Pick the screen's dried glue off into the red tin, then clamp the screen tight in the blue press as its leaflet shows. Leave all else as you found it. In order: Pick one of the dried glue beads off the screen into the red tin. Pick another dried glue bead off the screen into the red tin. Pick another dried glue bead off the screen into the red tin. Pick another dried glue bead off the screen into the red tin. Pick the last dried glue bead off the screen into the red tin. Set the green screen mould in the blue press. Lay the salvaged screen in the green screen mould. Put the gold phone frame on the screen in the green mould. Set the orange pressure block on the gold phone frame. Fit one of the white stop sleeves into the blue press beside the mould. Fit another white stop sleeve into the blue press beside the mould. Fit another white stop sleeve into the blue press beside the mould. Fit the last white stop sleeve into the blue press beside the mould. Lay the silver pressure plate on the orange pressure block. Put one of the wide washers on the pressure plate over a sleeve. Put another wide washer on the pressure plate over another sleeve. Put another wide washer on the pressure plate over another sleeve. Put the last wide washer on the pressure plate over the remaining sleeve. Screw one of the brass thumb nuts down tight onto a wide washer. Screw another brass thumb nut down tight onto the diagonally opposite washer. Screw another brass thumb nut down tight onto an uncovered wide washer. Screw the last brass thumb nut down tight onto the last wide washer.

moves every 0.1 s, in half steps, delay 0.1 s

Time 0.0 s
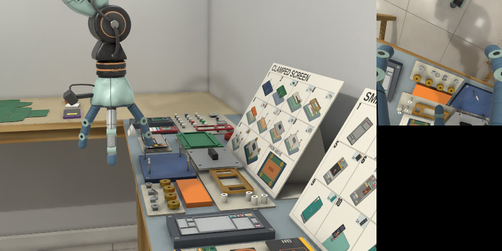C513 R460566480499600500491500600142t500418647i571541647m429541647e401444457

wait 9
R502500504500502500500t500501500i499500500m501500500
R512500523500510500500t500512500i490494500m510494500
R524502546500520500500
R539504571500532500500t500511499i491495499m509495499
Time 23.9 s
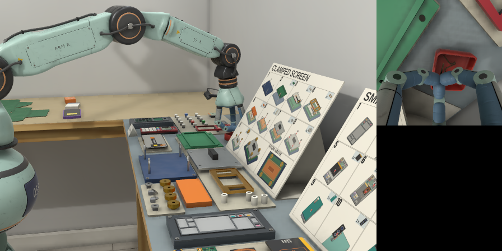C513 R536593614511599507593487533000t500493633i508505633m494504632e455507570

hold
hold
hold
Rt500502498i498498498m501500499
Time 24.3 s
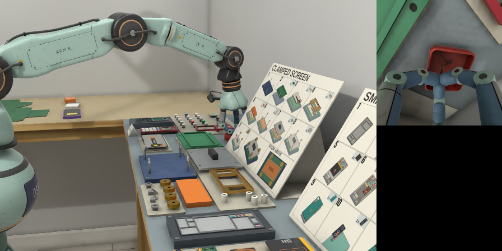C513 R538595614513599508593485535000t500493633i508505633m494504632e456510570

Rt500499500i499500500m501500500
Rt500498500i502501500m498501500
Rt500496500i504502500m496502500
Rt500492500i507503500m493504500
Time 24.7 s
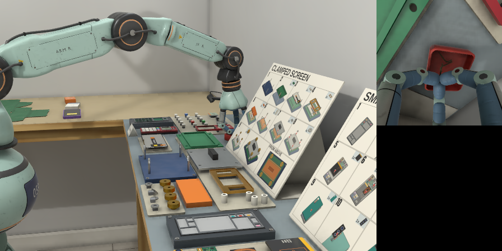C513 R538595614513599508593485534001t500492633i508505633m493504632e456510570

Ri505503500
Rt500496500i502501500m497502501
hold
R500488500
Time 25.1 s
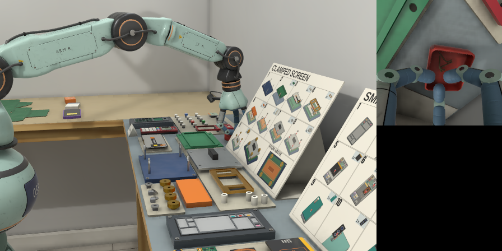C513 R538595614513599508593485534015t500484633i514508633m487507632e456510570

R500466500
R500438500
R498416500500502502500
R481416492502516504500
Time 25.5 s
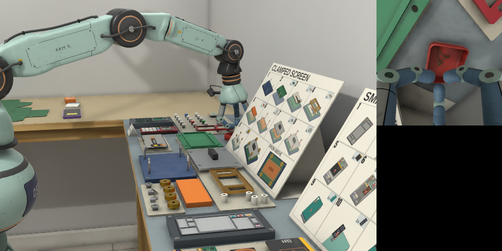C513 R539588614513599508593485534014t500484633i513508633m487508633e455506570

R451434480504538506500
R428462470503558508500
R412488465503572510500
R407506463503578510500
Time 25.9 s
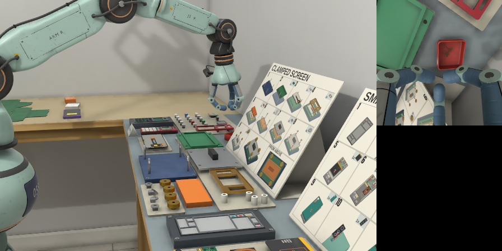C513 R529574610511599507599488509014t500484633i513508633m487508633e449488566

R405510462503580510500
R403510462503580510500
R405510462503578510500
R405510460503580510500
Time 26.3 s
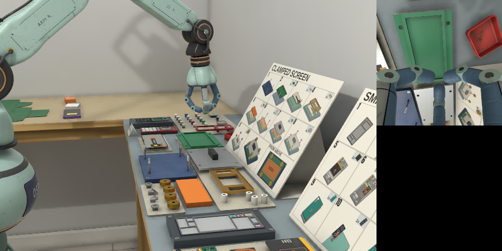C513 R509575602508600504588495452014t500484633i513508633m487508633e438471561

R405510460501580510500
R405508462499580510500
R407508463499578508500
R412522465497574508500
